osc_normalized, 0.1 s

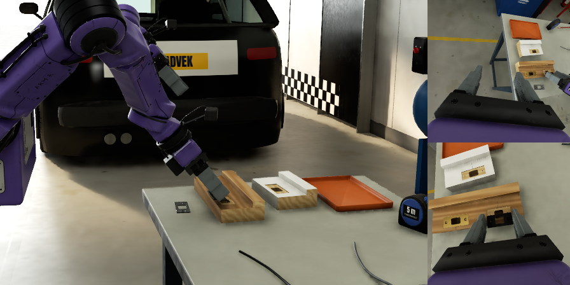R 503 -95 906, 63 6 -78, 8 -100 -1, 56. L 470 248 1058, 64 -23 -73, -19 -97 14, 71. Camera 267 -1461 1316, 16 96 -22, 99 -16 1

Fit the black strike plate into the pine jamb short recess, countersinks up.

[0.015, 0.010, -0.011, 0.000, 0.000, 0.000, 0.03, 0.000, 0.000, 0.000, 0.000, 0.000, 0.000, -0.51]
